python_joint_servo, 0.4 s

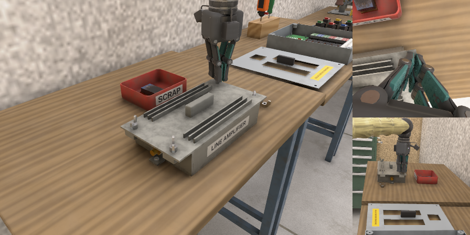R joints 129 57 60 104 -70 -89 79, 706 -354 87, 0 0 -100, -62 -79 0, 3. Torso joints 453. Camera 466 253 352, 44 -73 -52, -86 -51 -1
arm.servo_j([2.248, 1.003, 1.040, 1.820, -1.227, -1.545, 1.382])
arm.gripper.move(0.003)
torso.move(0.453)

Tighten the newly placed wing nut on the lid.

arm.servo_j([2.307, 0.981, 0.960, 1.821, -1.196, -1.511, 2.126])
arm.gripper.move(0.000)
